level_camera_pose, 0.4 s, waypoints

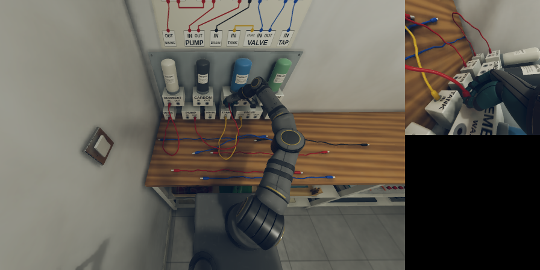R 162 533 645, 0 90 43, -100 0 1, 8, tips 13 29 104, 21 50 105, 6 50 105. Base. Head 0 52. Camera 1537, 0 79 62, 100 0 0
R540633411500590543400500501008t500500500i500500500m500500500 B500500500 E500500

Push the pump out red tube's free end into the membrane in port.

R540633411500590543400500501000t500507498i499496499m499496498
